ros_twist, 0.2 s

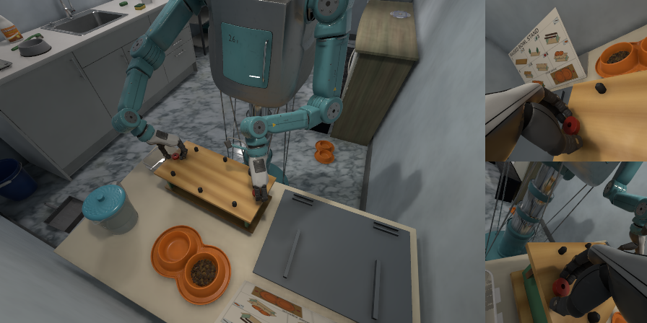R 443 -132 144, 0 0 -100, -59 81 0, 34, tips 15 22 125, 22 71 125, 4 72 126. L 423 228 145, 1 -1 -100, -70 -72 0, 34, tips 15 -22 125, 21 -71 126, 4 -72 126. Base. Camera 789 424 787, -54 -37 -76, -53 85 -3

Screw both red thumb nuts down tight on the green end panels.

right_twist: {linear: {x: 0.002, y: 0.002, z: 0.001}, angular: {x: 0.01, y: 0.00, z: 0.11}}
right_gripper: {position: 0.034}
right_thumb: {thumb_x: 0.000, thumb_y: 0.000, thumb_z: 0.000}
right_index: {index_x: 0.000, index_y: 0.000, index_z: 0.000}
right_middle: {middle_x: 0.000, middle_y: 0.000, middle_z: 0.000}
left_twist: {linear: {x: 0.002, y: -0.003, z: -0.001}, angular: {x: 0.00, y: 0.00, z: 0.10}}
left_gripper: {position: 0.035}
left_thumb: {thumb_x: 0.000, thumb_y: 0.000, thumb_z: 0.000}
left_index: {index_x: 0.000, index_y: 0.000, index_z: 0.000}
left_middle: {middle_x: 0.000, middle_y: 0.000, middle_z: 0.000}
cmd_vel: {linear: {x: 0.000, y: 0.000}, angular: {z: 0.00}}
